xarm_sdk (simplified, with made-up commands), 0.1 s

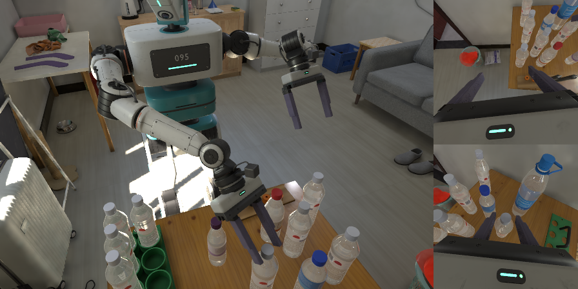R 745 34 910, 64 26 -73, 37 -93 0, 56. L 432 362 1009, 57 10 -82, 17 -98 0, 128. Base. Camera 1029 -178 1496, -74 25 -62, 33 94 -2
right.set_servo_cartesian([744.6, 34.1, 909.7, -179.9, -43.5, 21.6])
right.set_gripper_position(371)
left.set_servo_cartesian([432.3, 362.2, 1008.9, -180.0, -35.3, 10.0])
left.set_gripper_position(850)
base.move(0.0, 0.0, 0.0)

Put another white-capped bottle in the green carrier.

right.set_servo_cartesian([749.4, 35.8, 904.6, -179.9, -43.7, 21.5])
left.set_servo_cartesian([432.1, 362.2, 1009.1, -180.0, -35.3, 10.0])
